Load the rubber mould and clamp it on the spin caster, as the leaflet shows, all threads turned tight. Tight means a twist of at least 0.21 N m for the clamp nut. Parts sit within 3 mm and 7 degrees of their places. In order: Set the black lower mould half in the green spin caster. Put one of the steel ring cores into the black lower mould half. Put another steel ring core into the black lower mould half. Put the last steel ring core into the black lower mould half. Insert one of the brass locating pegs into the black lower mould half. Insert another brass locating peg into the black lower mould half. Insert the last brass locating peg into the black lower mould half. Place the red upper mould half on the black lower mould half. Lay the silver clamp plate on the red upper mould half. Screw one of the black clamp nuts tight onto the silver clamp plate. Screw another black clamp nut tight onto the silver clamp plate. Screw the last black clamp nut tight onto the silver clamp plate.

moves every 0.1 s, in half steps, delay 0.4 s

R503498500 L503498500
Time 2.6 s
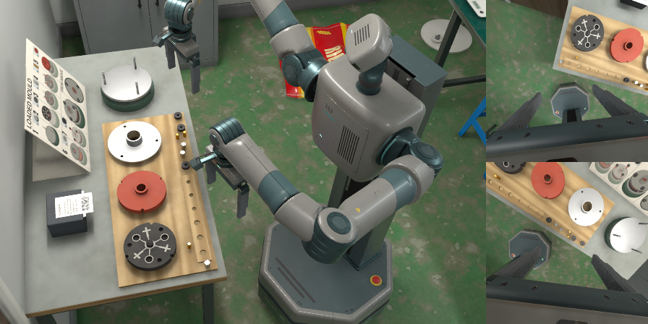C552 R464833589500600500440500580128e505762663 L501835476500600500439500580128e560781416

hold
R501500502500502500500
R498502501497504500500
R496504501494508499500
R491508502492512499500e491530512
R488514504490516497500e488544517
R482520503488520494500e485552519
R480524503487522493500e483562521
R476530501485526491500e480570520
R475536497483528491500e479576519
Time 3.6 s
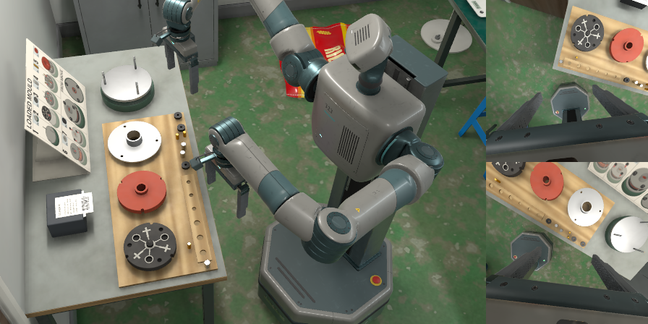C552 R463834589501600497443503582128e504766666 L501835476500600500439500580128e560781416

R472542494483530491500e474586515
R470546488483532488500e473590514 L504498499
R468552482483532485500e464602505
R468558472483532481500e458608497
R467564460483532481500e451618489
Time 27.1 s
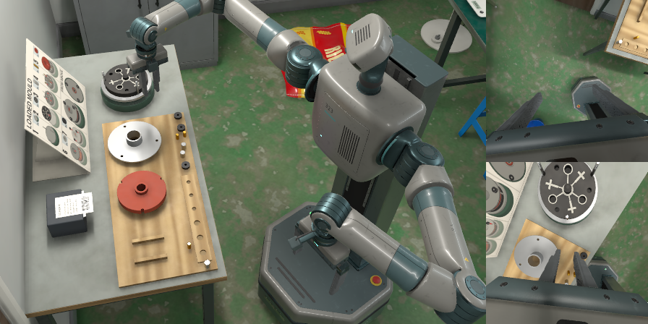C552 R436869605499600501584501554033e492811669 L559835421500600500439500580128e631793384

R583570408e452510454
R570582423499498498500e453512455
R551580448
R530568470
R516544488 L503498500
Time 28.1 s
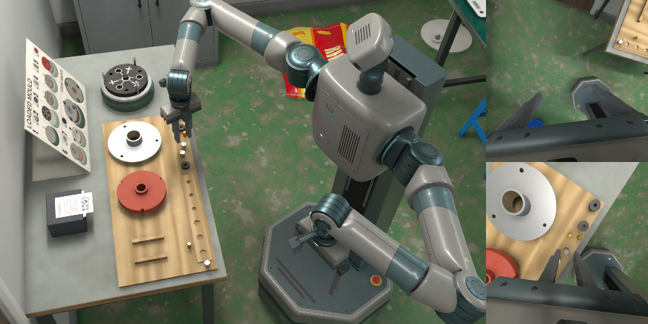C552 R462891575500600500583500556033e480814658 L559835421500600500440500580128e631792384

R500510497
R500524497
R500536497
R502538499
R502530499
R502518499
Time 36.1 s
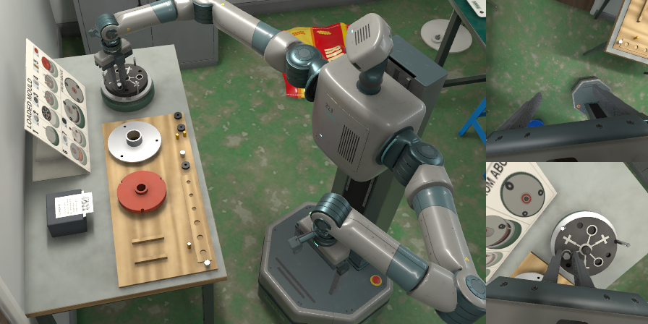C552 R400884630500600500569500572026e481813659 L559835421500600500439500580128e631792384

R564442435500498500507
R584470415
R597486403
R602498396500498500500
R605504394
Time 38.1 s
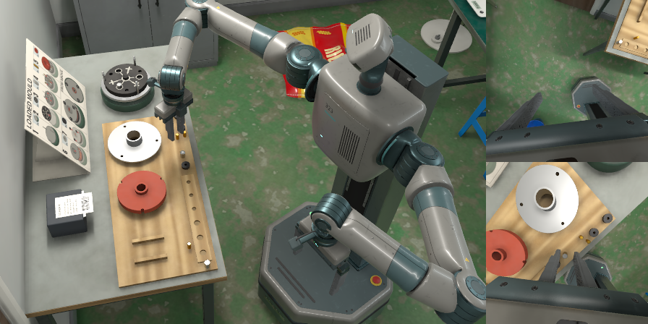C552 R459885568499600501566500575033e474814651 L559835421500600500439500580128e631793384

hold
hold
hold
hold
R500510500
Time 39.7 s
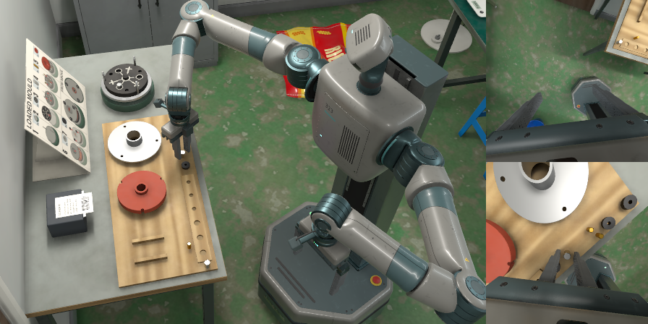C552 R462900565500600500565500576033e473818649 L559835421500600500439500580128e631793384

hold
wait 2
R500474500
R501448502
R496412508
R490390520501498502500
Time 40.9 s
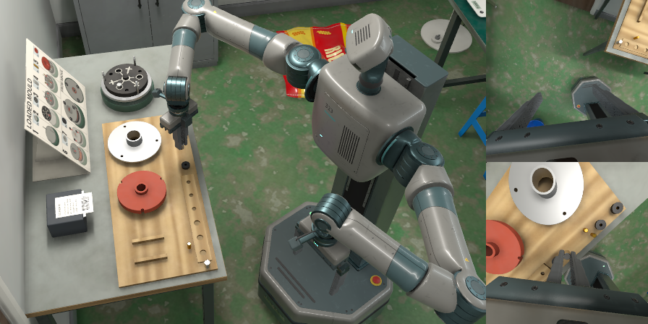C552 R460884568500600500565500576016e475814652 L559835421500600500439500580128e631793384

R435456621501496502500
R435462621501496502500
R434466624501496502500
R434472624501496502500
R433478625501496502500
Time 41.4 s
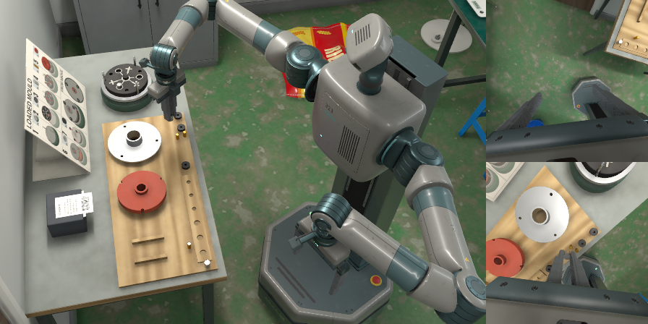C552 R447870590500600500562500578016e486811664 L559835421500600500439500580128e631793384

R433484625501496502500
R430488625501496502500e519504515
R431492627501496502500e513506510
R431496624501496502500
R435504621501496502500
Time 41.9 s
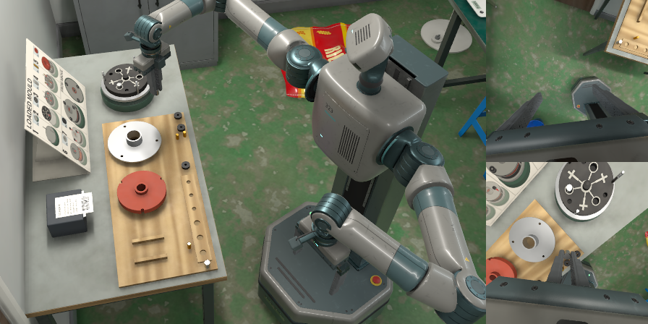C552 R435865613501600499560500580016e495810672 L559835421500600500439500580128e631793384

R439516610502496503500
R455544585
R470570556
R485578529
R494570512
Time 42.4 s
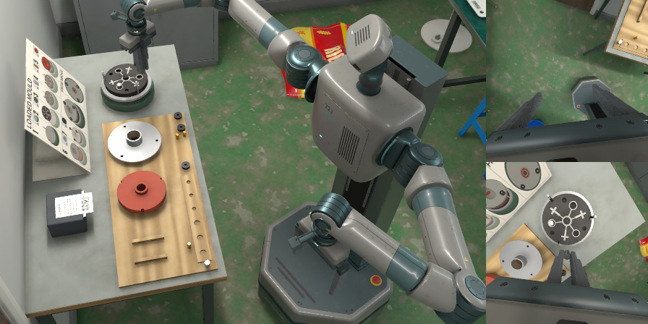C552 R421866637501600499558501581016e497810673 L558835421500600500439500580128e631793384

R501544504
hold
R504506499500498500500
hold
R502498499
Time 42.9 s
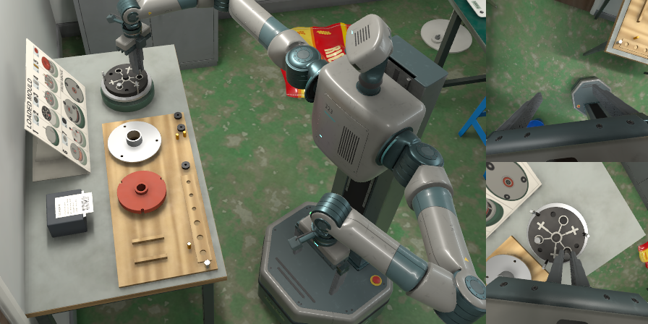C552 R417879644500600500557500582016e497810673 L558835421500600500439500580128e631793384

R502496499500500500500
hold
hold
hold
hold
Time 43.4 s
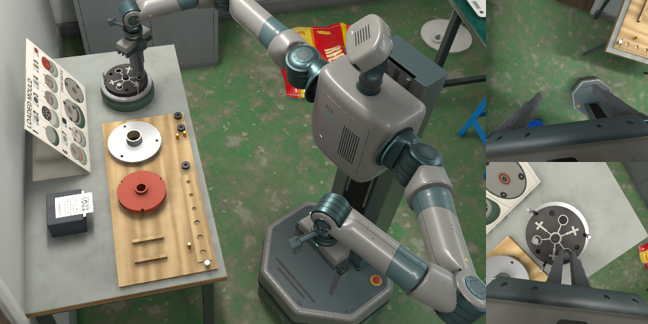C552 R417880644500600500557500582016e497811673 L559835421500600500439500580128e631793384

R503498500
R506502501
R506506501
R504510499
R504512499
R503514500
R503514500
R503514500
hold
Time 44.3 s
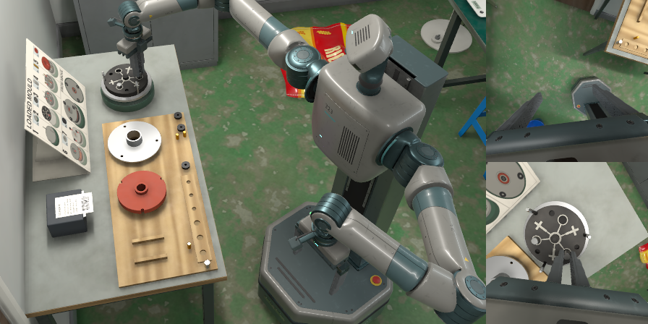C552 R417881644500600500557500582016e497810673 L559835421500600500439500580128e631793384

hold
hold
R503498500
hold
hold
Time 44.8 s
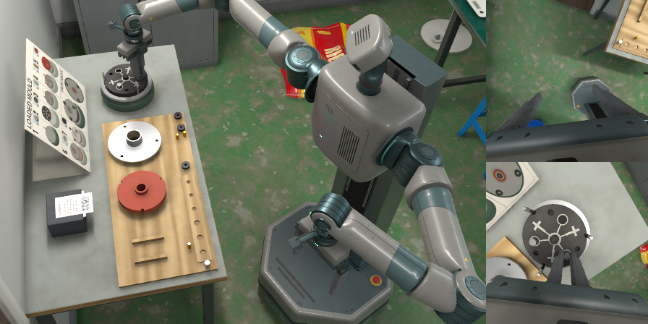C552 R417884644500600500557500582016e497811673 L559835421500600500439500580128e631793384

hold
R503498500500500500510
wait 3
R502494499
R503476498
R503452498
R509424488
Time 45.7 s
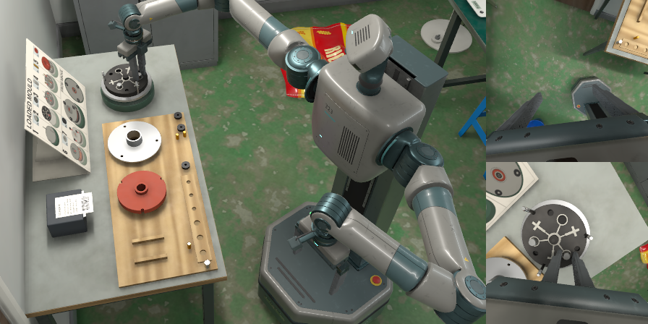C552 R417884644500600500557500582026e497811673 L558835421500600500440500580128e631793384

R513408475
R525418440
R538444408500500500507
R548470379
R554488364
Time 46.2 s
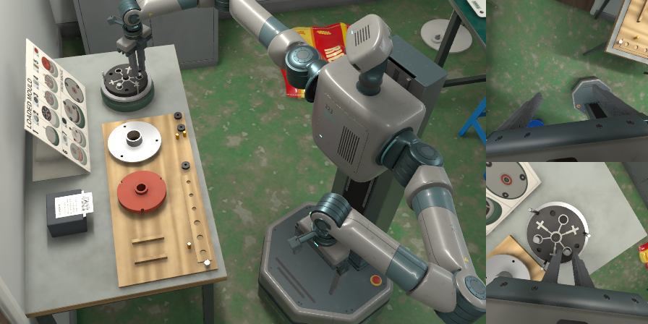C552 R418875643500600500557500582026e498810673 L559835421500600500439500580128e631793384

R557496358500498500500
R559500354
R560502355499498498500
R560504355
R560506355
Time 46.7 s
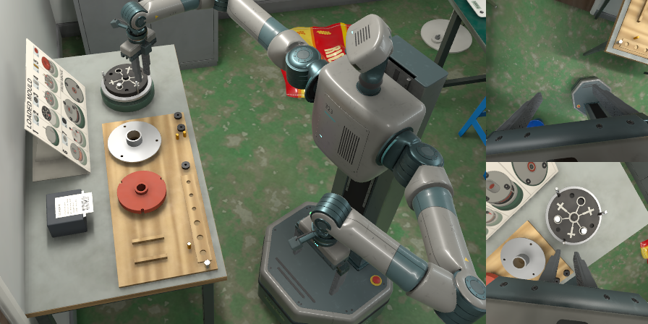C552 R426868621499600500557500582033e494810671 L559835421500600500439500580128e631793384

R559506354499498498500
R557508355e429512428 Le497502500
R557510355e427510422
R558510356
R558510356
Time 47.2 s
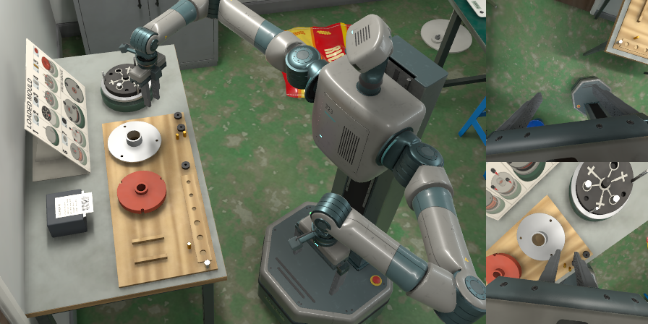C552 R437869592500600501556500583033e484812662 L559835421500600500439500580128e631793384

R558512356
R558512356499498498500
R558512356
R558512356e437510369
R558512356498498501500e444512362
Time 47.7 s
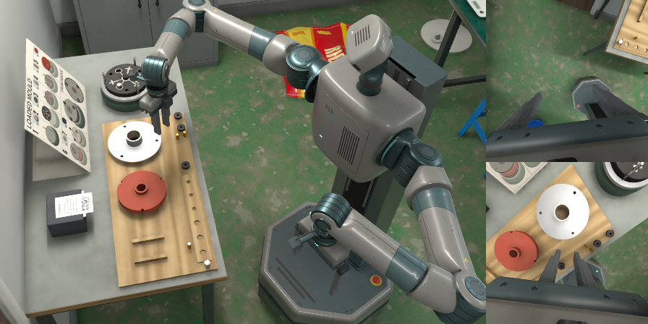C552 R448871563500600501556500583033e470815644 L559835421500600500439500580128e631793384

R558512356e450508357
R558510356e458514351
R557512358e466516352
R557510358e475518347
R557512358499498498500e484514345
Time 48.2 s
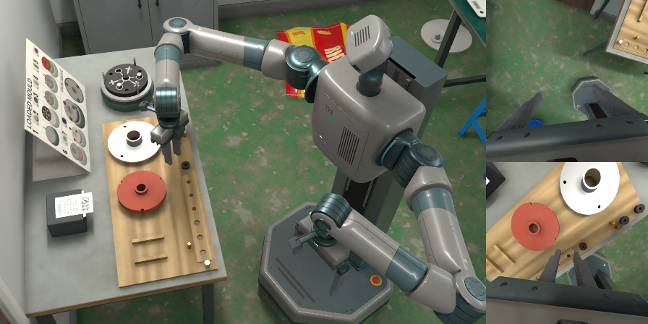C552 R459874534500600501555500584033e457818618 L559835421500600500439500580128e631793384

R557512358
R557512358
R557512358498498501500
R557512358
R557512358
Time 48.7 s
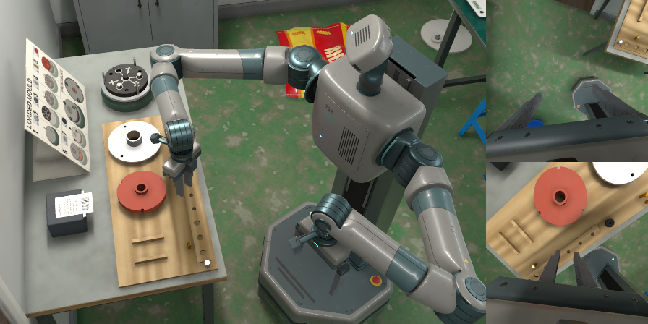C552 R471877503501600501554499584033e452820588 L559835421500600500439500580128e631793384

R557514358
R554530367
R548550379497498500500
R534562413
R521564449
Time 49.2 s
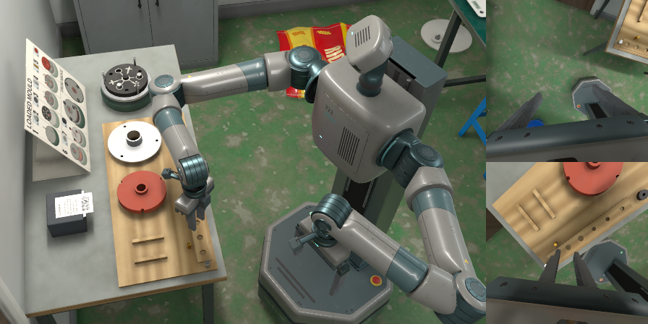C552 R481880477500600501553499585033e456822557 L559835421500600500439500580128e631793384

R508548478
R504528495
R501512502498500501500
hold
hold
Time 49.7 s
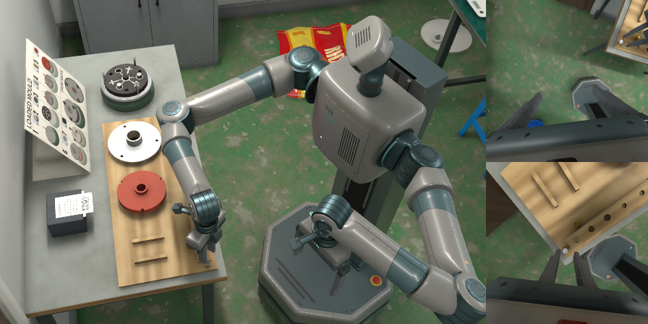C552 R488891460501600501553499585033e463828541 L559835421500600500439500580128e631793384

hold
hold
hold
R498498504
R498498507
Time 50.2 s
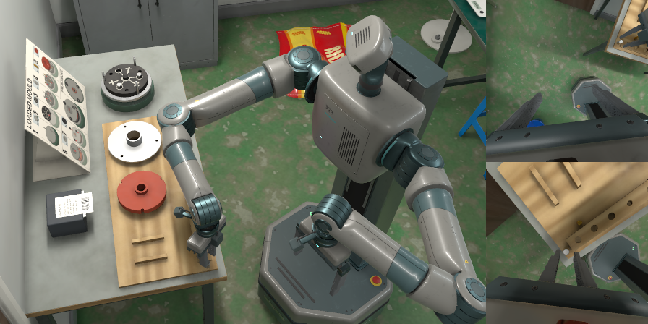C552 R488892459500600500553500585033e463829541 L559835421500600500439500580128e631793384

hold
hold
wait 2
R500512500
R500524497
R502536499
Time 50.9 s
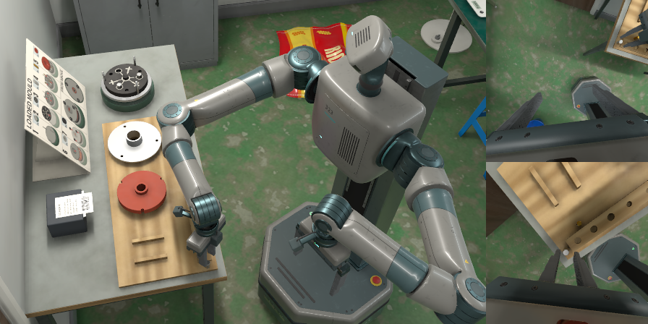C552 R488892460500600500553500585033e463829541 L559835421500600500439500580128e631793384

R502536499
R501530502
R501518502
R501508502
hold
hold
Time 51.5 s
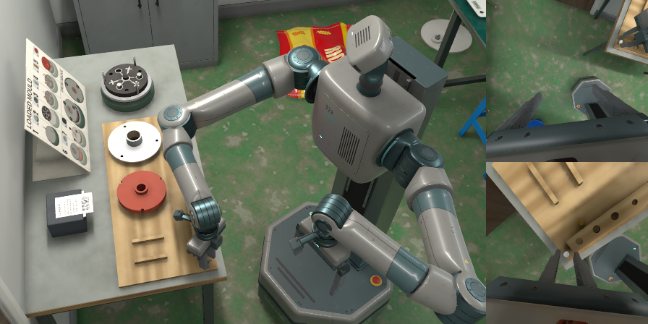C552 R488898459500600500553500585033e464832541 L559835421500600500439500580128e631793384

R500498503500500500467
hold
hold
hold
hold
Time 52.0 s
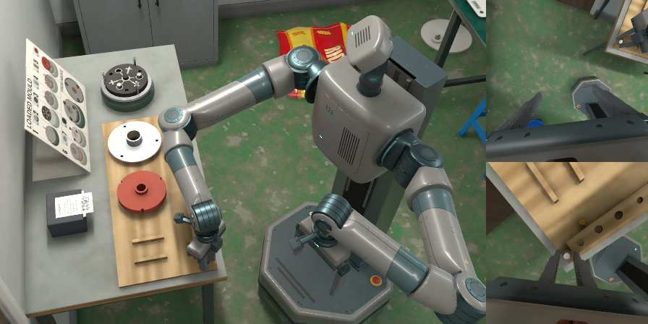C552 R488900459500600500553500585033e464833541 L559835421500600500439500580128e631793384

hold
R501472502
R501444504
R495406516
R486386534
R470392566
R458412596500498500500
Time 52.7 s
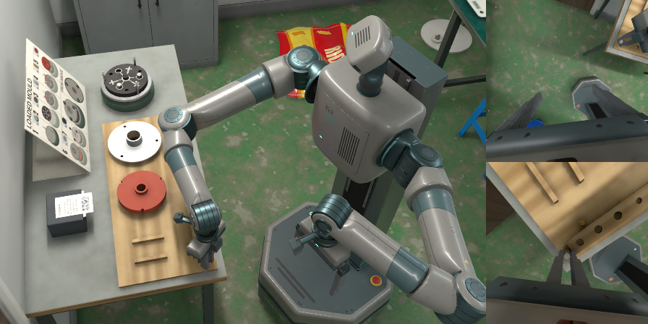C552 R488895459500600500553500585016e463831541 L559835421500600500439500580128e631793384

R446442620
R440464635
R436478640
R436484640
R438486642
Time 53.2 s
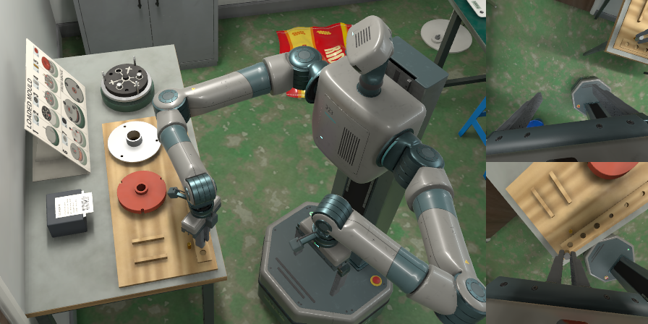C552 R482878472500600499552501585016e457821553 L559835421500600500439500580128e631793384

R436486643
R436486643
R435484641502498499500e507486646
R436484640
R436484640
